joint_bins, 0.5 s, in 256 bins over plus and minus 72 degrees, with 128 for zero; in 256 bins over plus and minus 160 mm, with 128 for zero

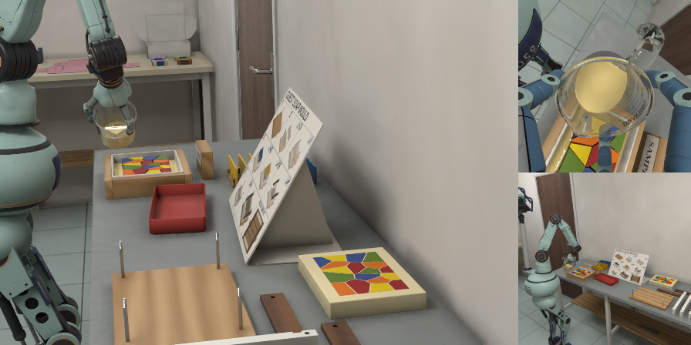R joints 43 18 137 42 59 -77, 248 -58 155, 6 67 -74, 100 -3 5, 103, tips 0 -59 147, 51 31 147, -51 30 147. Torso joints 308. Base. Camera 129 -2298 586, 21 94 -26, 97 -23 -3

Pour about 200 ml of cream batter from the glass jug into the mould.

141 153 112 126 151 115 158 128 128 128 128 128 128 128 129 128 128 128 128 128
